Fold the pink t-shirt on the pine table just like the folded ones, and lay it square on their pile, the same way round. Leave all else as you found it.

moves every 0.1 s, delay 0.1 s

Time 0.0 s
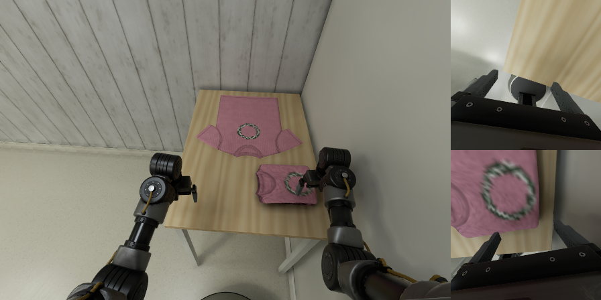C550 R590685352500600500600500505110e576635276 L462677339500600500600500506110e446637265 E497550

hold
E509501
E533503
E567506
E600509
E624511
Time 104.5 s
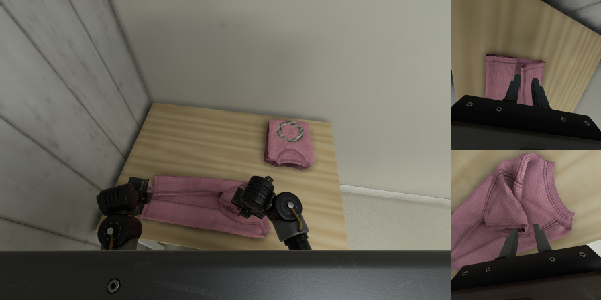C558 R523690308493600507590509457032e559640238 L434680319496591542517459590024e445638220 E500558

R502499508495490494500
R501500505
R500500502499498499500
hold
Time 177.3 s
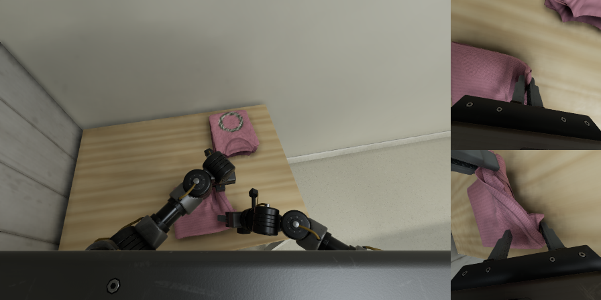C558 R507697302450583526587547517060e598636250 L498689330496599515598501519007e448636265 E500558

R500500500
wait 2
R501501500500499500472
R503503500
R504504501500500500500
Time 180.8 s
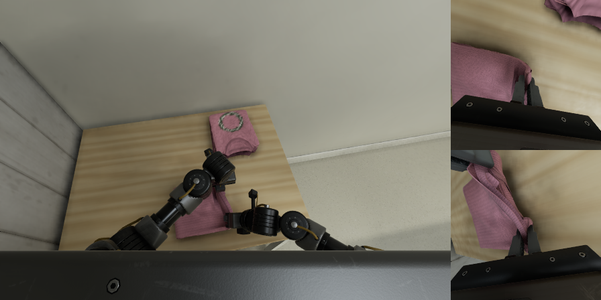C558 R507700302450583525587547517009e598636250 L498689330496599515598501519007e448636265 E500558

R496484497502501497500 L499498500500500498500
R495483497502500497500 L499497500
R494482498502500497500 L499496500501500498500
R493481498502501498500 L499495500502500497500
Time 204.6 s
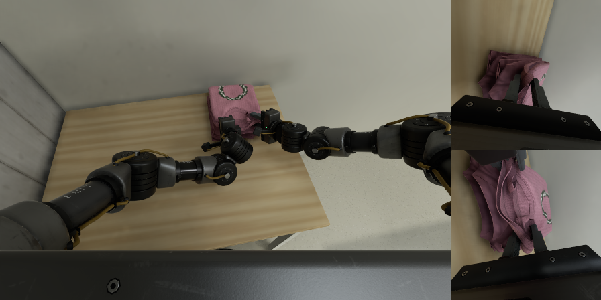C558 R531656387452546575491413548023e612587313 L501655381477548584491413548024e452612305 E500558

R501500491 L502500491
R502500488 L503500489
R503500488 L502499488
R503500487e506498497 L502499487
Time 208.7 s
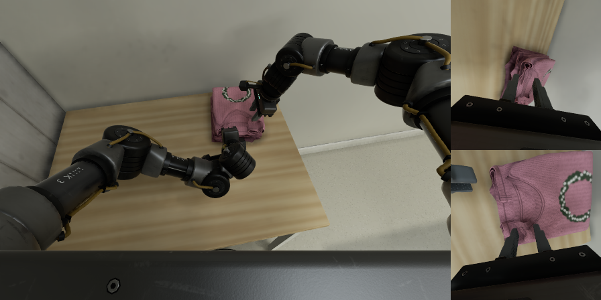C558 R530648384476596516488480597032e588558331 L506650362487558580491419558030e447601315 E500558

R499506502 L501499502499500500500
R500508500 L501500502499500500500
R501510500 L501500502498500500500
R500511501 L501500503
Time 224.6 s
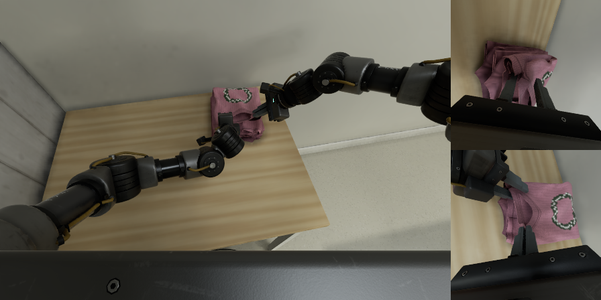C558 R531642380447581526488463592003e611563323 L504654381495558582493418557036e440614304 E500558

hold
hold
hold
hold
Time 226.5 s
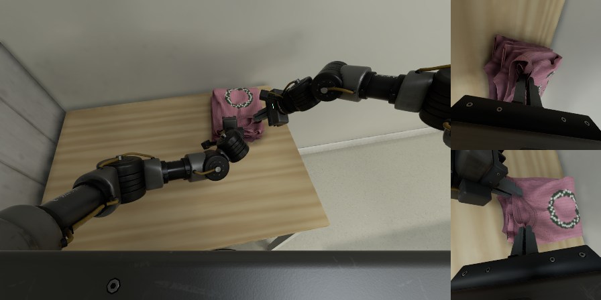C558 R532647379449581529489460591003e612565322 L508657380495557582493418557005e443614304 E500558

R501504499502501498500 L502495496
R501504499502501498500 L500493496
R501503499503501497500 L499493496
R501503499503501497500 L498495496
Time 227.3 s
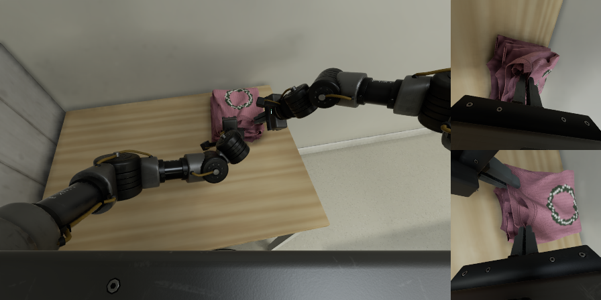C558 R533650378455582536488455588003e612567321 L508654376495558582493418557005e442613305 E500558

R501502500 L497499494
R500502499501501499500 L497500495
R500501500501501499500 L498500496
hold
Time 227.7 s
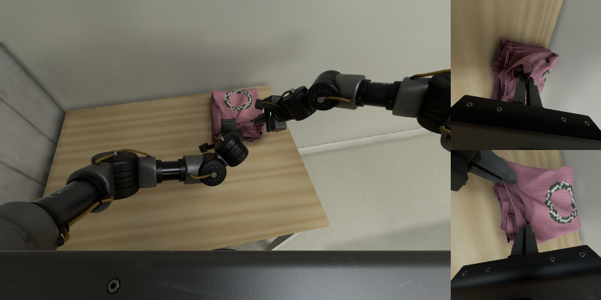C558 R533651378457582538489453588003e612567321 L507653374495558582493418557005e440612306 E500558

R500500500
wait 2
L499499500500498501500
R500500499501500500500 L497499500500496503500
R500501500501501499500 L496499499500494504500
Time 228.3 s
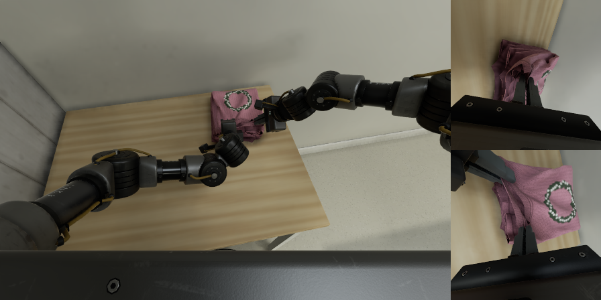C558 R533651378458582539489453587003e611567322 L506653374493558581493418557005e441612306 E500558

R501501500501501499500 L496499499500494504500
R500501500 L496500499499493505500
R500501500502500499500 L495499499499493505500
R500501500 L496500498499493505500
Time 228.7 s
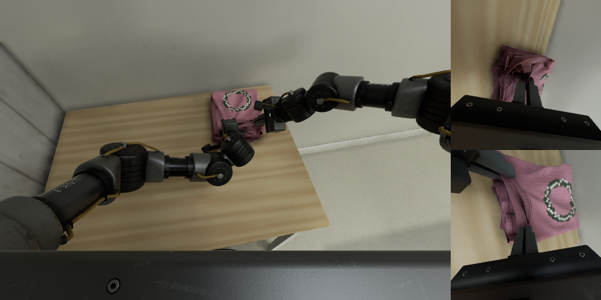C558 R533651378459582540489452587003e611568321 L505653373482557580493418557005e445608309 E500558

R501501500501501499500 L495499499499493505500
R501501500501501499500 L496499499500494504500
R500501500 L496499499500495503500
L498499499500497502500
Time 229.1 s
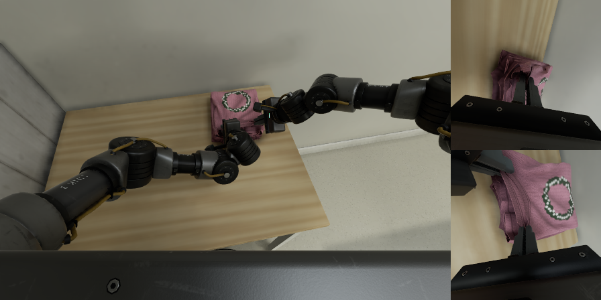C558 R533651378460581542489450586003e611568321 L503653373473557578493418557005e450606311 E500558

hold
hold
hold
R501500498501501498500 L500500500500501499500
R501501496502502497500 L500500501500503498500
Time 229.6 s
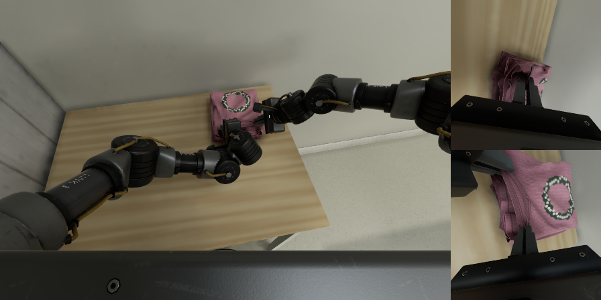C558 R533652378460581542489450586003e611568321 L503653373470556577493418557005e452605311 E500558

R501501495503502497500 L500500501500504497500
R500501495502502497500 L500500501500504497500
R501501496502503497500 L501499501501504497500
R501501496502502497500 L501500501501503498500
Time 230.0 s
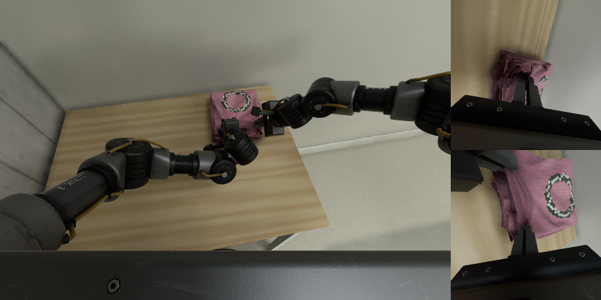C558 R534652376465582546489448585003e611569321 L503653373476557578493418557005e448606310 E500558

R501502497 L501500500500502498500
L501500500500501499500
L500499500
R500499500
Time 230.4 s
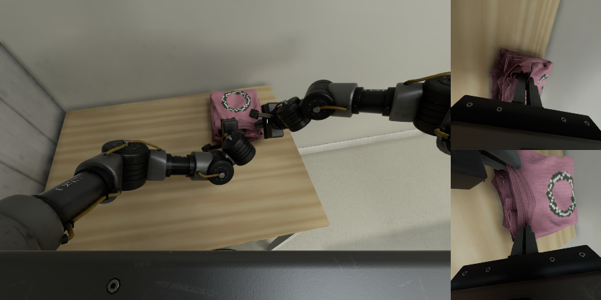C558 R534653375467582547489447584003e611569321 L503653373480557579493418557005e446607310 E500558

hold
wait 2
R500500500500500499527 L499500500500500500517
hold
hold
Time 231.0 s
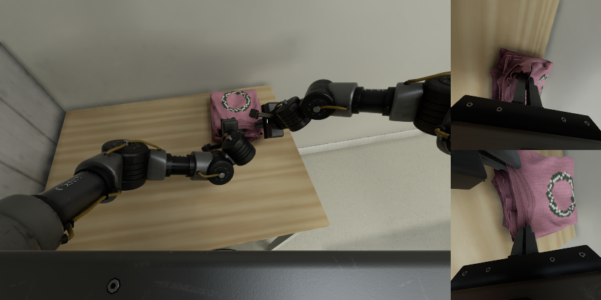C558 R534653375467582547489447584003e610569322 L503653373480557579493418557005e446607310 E500558

hold
hold
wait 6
R500501499
hold
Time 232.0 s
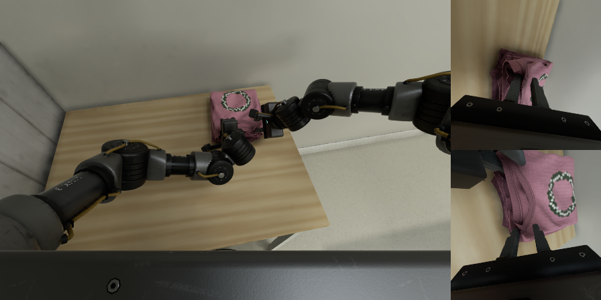C558 R534653375468582547489447584030e610569322 L503653374480557579493418557022e446607310 E500558

hold
hold
R500496499 L501498495
R501493497 L502496491
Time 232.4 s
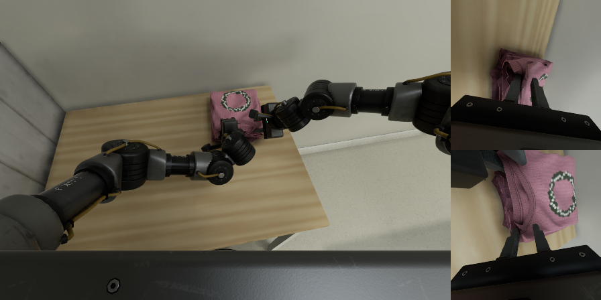C558 R534653375468582547489447584030e610569322 L503653374480557579493418557022e446607310 E500558

R501490495e505491500 L503495489
R502490494e505491500 L502495488
R502489494e506493499 L502494486
R503490493e507494498 L501493486
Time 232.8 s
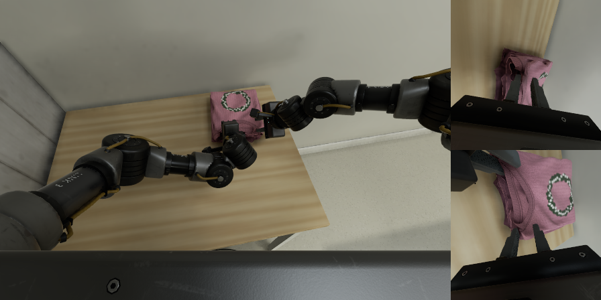C558 R534650374468582548489447584030e612566322 L504652370480557579493418557022e446604312 E500558

R503490492502500501500e510495496 L502492486499502499500
R504491491503500502500 L502492486498504498500
R505491491504499502500 L500492486497505497500
R505491491505499502500 L499491487497505496500
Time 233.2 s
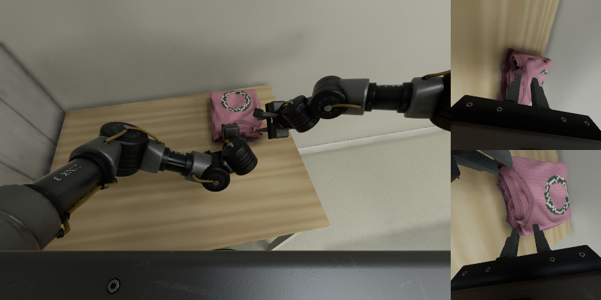C558 R536645370467580549490445583030e616564320 L505648363483558579493419558022e445599316 E500558

R505493490506499502500 L498492487497505496500
R506494490505499502500 L497493488497505497500
R507494491505499502500 L497493490497505497500
R506494492504499502500 L498493492498504497500
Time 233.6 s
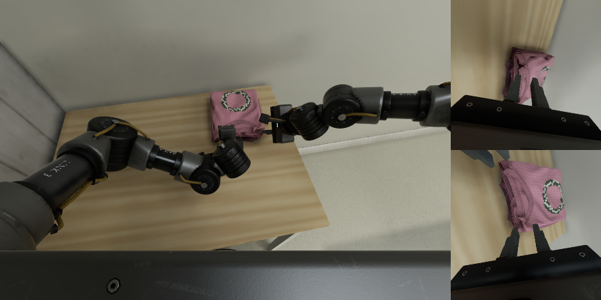C558 R538643367464576554490439579030e622565316 L504645359491562578493422562022e439597318 E500558

R504497494 L499495494
L499498498499501500500
hold
L500501500500500500500
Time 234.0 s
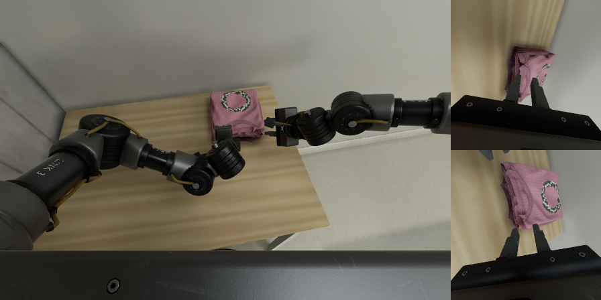C558 R540641364462573557490436576030e626566313 L503643356497564577494423564022e436597318 E500558

hold
L500499500
R503496498500500501540 L498496497499501499540
R508490493499500500540 L494490491498503497540
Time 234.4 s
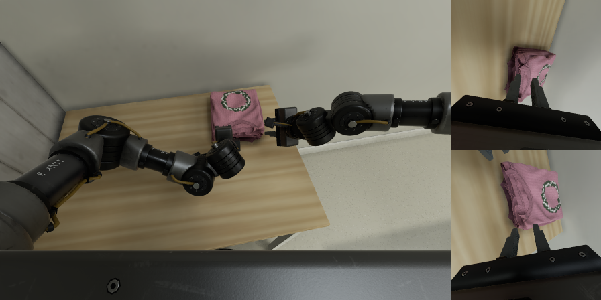C558 R540641364462573557490436576030e626566313 L504643356497564577494423564022e436597318 E500558

R514484489499500500540 L491485485497504496540
R516481487499499500540 L488481482497504495540
R519479485498500500540 L487479480496505494540e473489502
R520477485497500499540 L487478480496506494540e471491500
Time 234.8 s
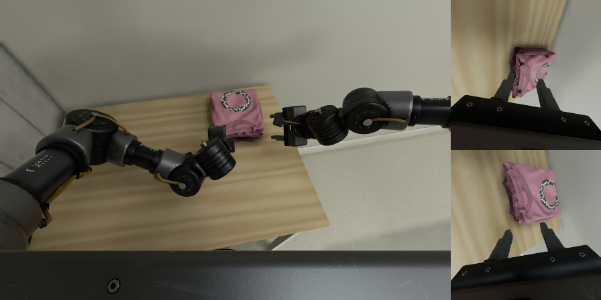C558 R545635360462574556490437577065e632562309 L500637350504567574494426567054e429592320 E500558

R520477484497500499531 L486477479496506494540e472492498
R520477484 L486477479496506494527e473491498
R520478484498500500500 L486478479496505494500
R519478485497500500500 L488479480496505494500
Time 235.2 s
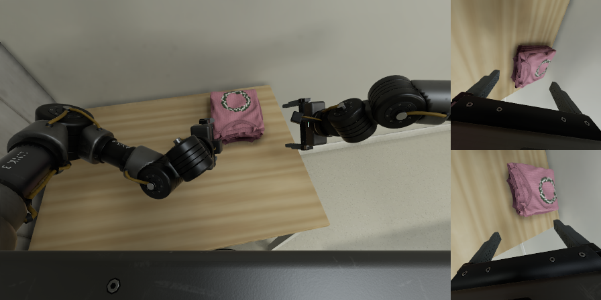C558 R554626354462576553490439579110e639554303 L495628342516570569493431572110e417589319 E500558

R518480486 L489480482496505495500
R516482488498500500500e514482485 L489482484497505495500
R512487491 L492487488498503497500
L496494494
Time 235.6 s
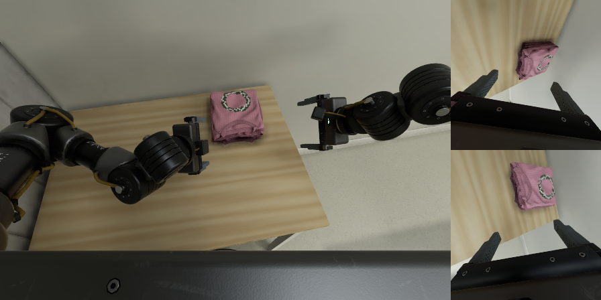C558 R561618348462577551490442581110e646547296 L490620334527572564493435576110e408587317 E500558

hold
L500500501500500500500
hold
hold
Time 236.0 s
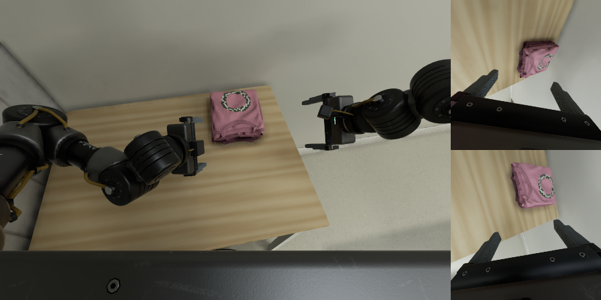C558 R562616347462577551490442581110e647545295 L489618333528572563493436576110e407586317 E500558

hold
hold
hold
hold
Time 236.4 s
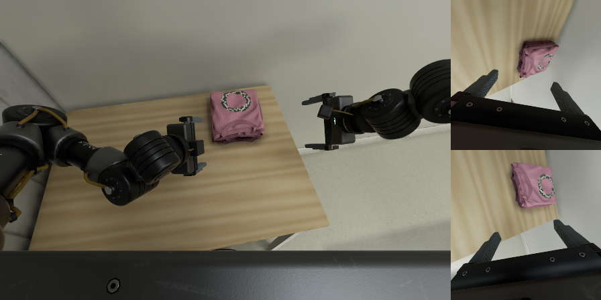C558 R563616347462577551490442581110e647545295 L489618333528572563493436576110e407587317 E500558

hold
hold
hold
hold
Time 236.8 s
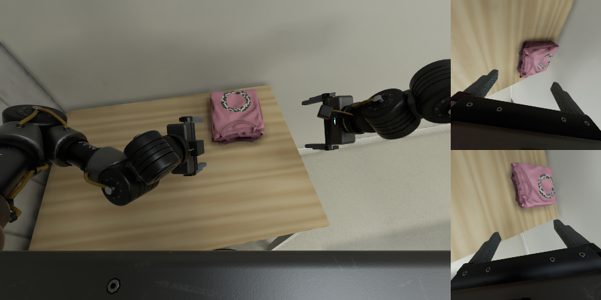C558 R562616347462577551490442581110e647545295 L489618333528572563493436576110e407586317 E500558

hold
hold
hold
hold
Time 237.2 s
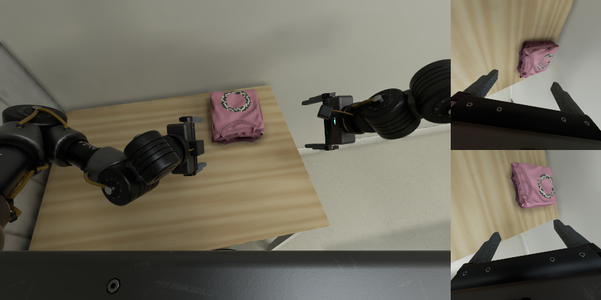C558 R562616347462577551490442581110e647545295 L489618333528572563493436576110e407587317 E500558

done
